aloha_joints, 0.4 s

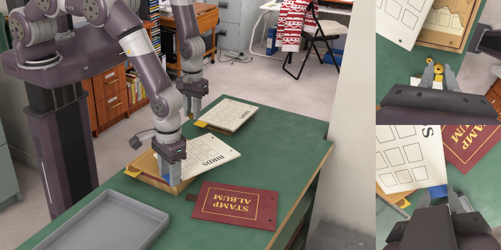R joints 1 54 24 69 1 32 -69, 528 -193 87, 0 1 -100, 93 -37 0, 43. L joints -16 32 38 90 0 20 106, 421 87 121, 1 0 -100, -100 0 -1, 24. Torso joints 855. Base. Camera 1049 -892 747, -48 72 -50, 84 55 -1
[-0.275, 0.552, 0.658, 1.578, 0.007, 0.345, 1.843, 0.26, 0.012, 0.937, 0.427, 1.211, 0.013, 0.561, -1.211, 0.46, 0.855, 0.000, 0.000, 0.000]

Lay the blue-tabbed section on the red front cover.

[-0.275, 0.551, 0.658, 1.579, 0.007, 0.345, 1.844, 0.00, 0.021, 1.045, 0.347, 1.076, 0.019, 0.664, -0.925, 0.35, 0.855, 0.000, 0.000, 0.000]
